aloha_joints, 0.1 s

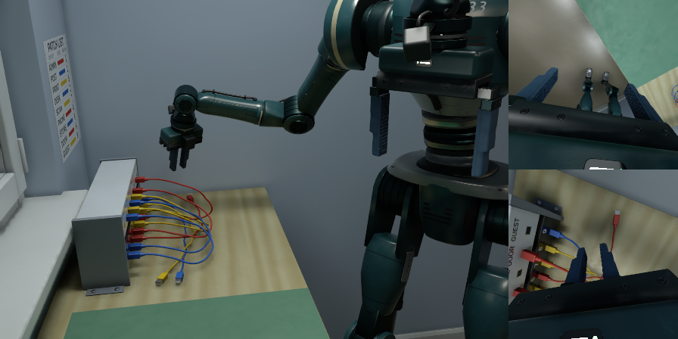R joints -16 37 50 89 21 -93 53, 202 -696 146, -4 -33 -94, -99 11 0, 23. L joints 106 34 -93 81 102 -97 47, 524 181 426, 0 0 -100, 0 -100 0, 110. Torso joints 484. Base. Camera 1074 430 615, -68 -65 -33, -68 73 -4
[1.847, 0.594, -1.630, 1.414, 1.783, -1.701, 0.827, 1.00, -0.286, 0.639, 0.879, 1.546, 0.366, -1.619, 0.928, 0.21, 0.484, 0.000, 0.000, 0.000]

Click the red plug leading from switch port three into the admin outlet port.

[1.847, 0.593, -1.630, 1.413, 1.783, -1.701, 0.828, 1.00, -0.284, 0.625, 0.902, 1.411, 0.316, -1.531, 1.004, 0.21, 0.484, 0.000, 0.000, 0.000]
